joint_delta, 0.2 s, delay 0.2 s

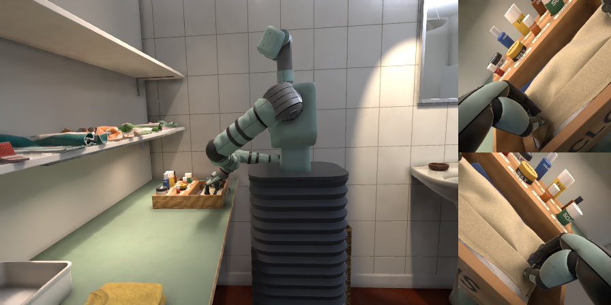R joints -13 22 4 116 43 -76 23, 353 -341 37, 0 0 -100, 100 2 0, 0, tips 14 36 102, 19 48 105, 4 48 104. L joints 64 -6 -93 75 54 -101 138, 348 -152 37, 0 0 -100, -100 -1 0, 0, tips 12 -37 102, 15 -48 105, 3 -47 104. Torso joints 341. Base. Camera 118 1171 438, 11 -99 -14, -99 -10 -4

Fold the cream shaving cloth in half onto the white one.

R490496500498485539482525t498485502i499508501m500507501 L486498499500473490507523t501515502i503492500m501491501
